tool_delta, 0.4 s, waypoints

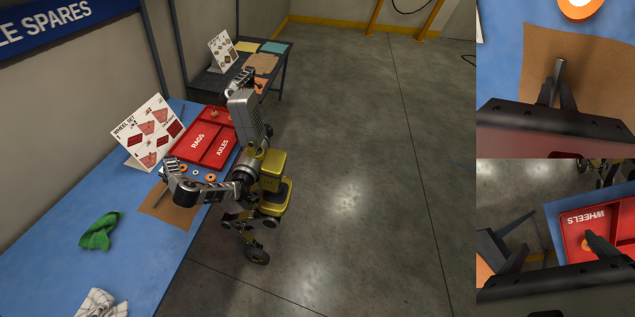R 74 863 1349, 0 100 0, -35 0 -94, 110. L -372 985 710, -23 97 9, 90 25 -36, 17. Base. Camera 1005, 0 74 68, 100 0 0

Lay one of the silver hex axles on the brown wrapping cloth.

R500500500 L500501500500500500515
